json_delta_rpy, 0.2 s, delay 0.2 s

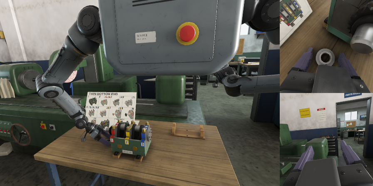R 535 -207 1276, 97 16 19, 14 -98 10, 80. L 285 414 819, 29 -64 -71, -91 -41 -1, 76. Base. Camera -452 -54 1370, 92 29 -28, 29 -96 -5

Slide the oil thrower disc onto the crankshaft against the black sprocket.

{"left": {"position": {"x": 0.1, "y": 0.0, "z": 0.0}, "rotation": {"roll": -0.2, "pitch": 0.4, "yaw": 0.0}, "grip": 0.38}}
